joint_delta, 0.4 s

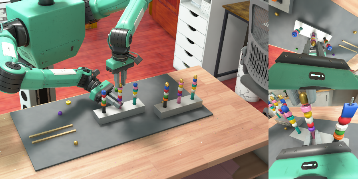R joints 96 28 -116 123 5 -76 -71, 615 -36 64, 92 22 -31, 23 -97 0, 13. L joints 121 7 -115 78 -56 78 58, 617 -35 169, 1 0 -100, -7 -100 -1, 22. Torso joints 675. Camera 1613 -985 1035, -58 60 -54, 70 71 4

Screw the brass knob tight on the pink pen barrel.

R499500500499499501501487 L549469420494584460968500
